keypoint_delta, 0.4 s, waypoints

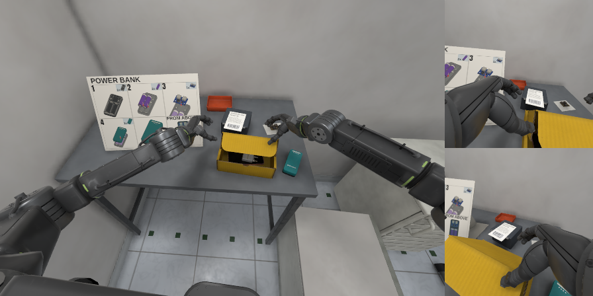R 163 477 465, -58 81 7, 8 -2 100, 73, tips 12 -4 104, 20 82 105, 6 82 105, -8 34 56, -18 33 50. L -37 460 458, 69 66 30, 29 13 -95, 57, tips 12 -4 105, 20 -74 106, 5 -74 105, -8 -34 55, -18 -33 50. Base. Head 7 50. Camera 1502, 0 77 64, 100 0 0

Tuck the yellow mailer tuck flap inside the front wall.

R500501501501500515499499486t499505501i500500500m500500500r500500499l501500500 L546481540470525434506526471t500508500i500492500m500492500r500500500l500500500 B500500500
